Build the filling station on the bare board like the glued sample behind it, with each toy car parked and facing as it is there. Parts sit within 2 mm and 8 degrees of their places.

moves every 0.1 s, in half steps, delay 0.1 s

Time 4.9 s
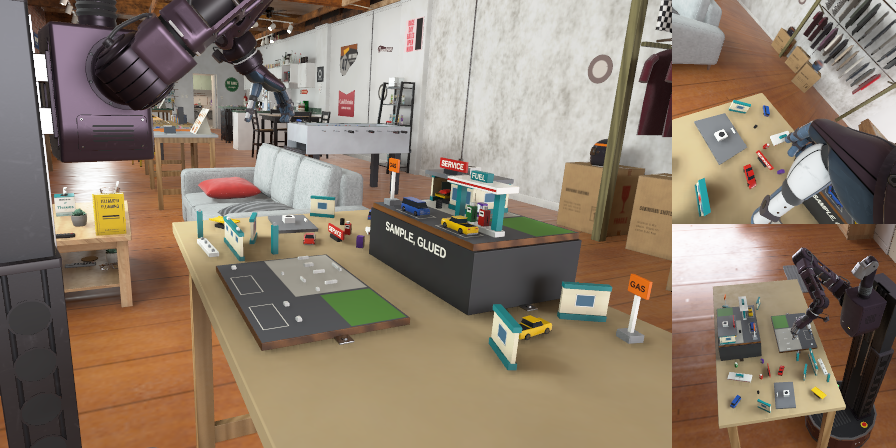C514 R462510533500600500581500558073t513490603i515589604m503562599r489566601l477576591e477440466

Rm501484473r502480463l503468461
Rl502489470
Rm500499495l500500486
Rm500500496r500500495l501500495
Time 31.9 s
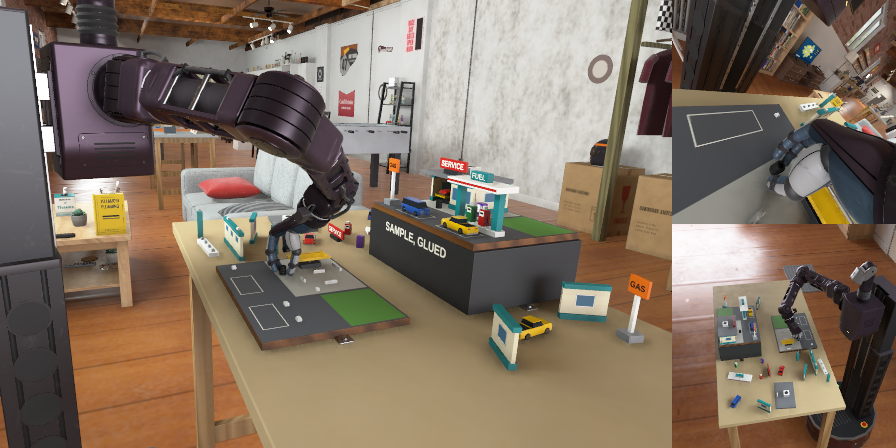C514 R477578469495600499420496560023t513520604i521557606m506556605r492536549l482535544e483505403

R499490503t500502500i500498500r500499504
R499476503r500499504l501499503
R498460501i500499500r500500502
R500448500500502500500
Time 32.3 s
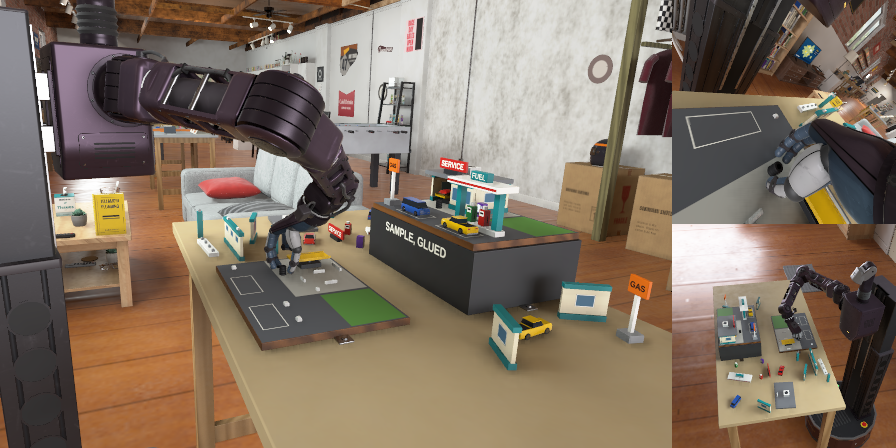C514 R477576470495600499420496560024t513521604i520558605m506558605r492534554l482533548e483504402

R504436500500508500500r500500501l500500501
R511424499500518500500
R523414496499528498500
R537414493499538498500
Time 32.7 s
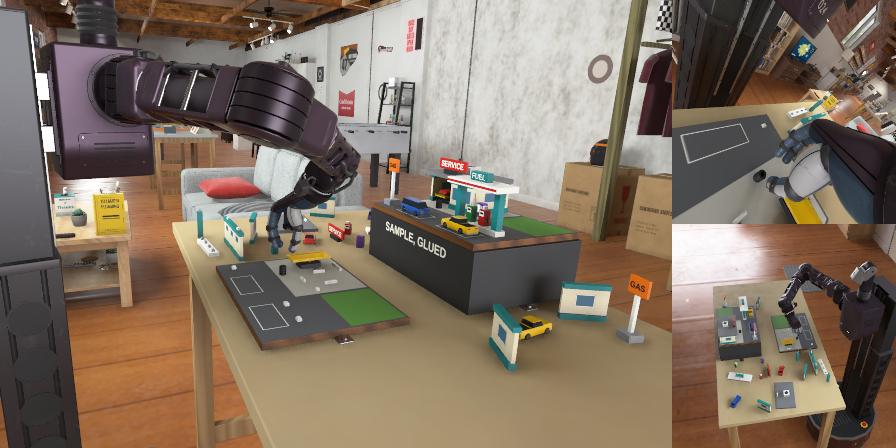C514 R479564469495600500423496564024t513521604i520557605m506558605r492534555l482533550e480502398

R556422489499544498500
R572436484499548498500
R584452482499548498500
R591468482499548498500
